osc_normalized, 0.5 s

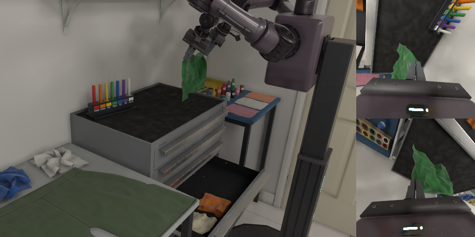R 502 -103 1226, 49 10 -87, -57 79 -23, 2. L 504 88 1228, 50 -8 -86, 84 30 45, 2. Base. Camera -236 1360 1545, 47 -79 -39, -84 -54 7

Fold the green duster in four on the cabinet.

[-0.003, -0.027, 0.003, 0.000, 0.000, 0.000, 1.00, -0.002, 0.030, 0.000, 0.000, 0.000, 0.000, 1.00, 0.000, 0.000, 0.000]
